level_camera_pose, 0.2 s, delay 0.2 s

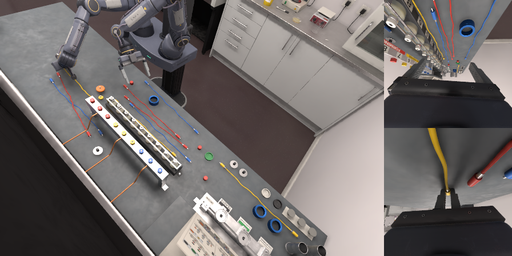R -627 940 943, -52 71 48, -68 0 -73, 11. L -142 769 760, 43 71 -56, 80 0 60, 110. Base. Camera 956, 16 84 53, 98 -18 0
R343735486448571548432500427011 L464692440543571444580500560110 B500500500

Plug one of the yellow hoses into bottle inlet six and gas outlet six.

R341732488448571548432500427000
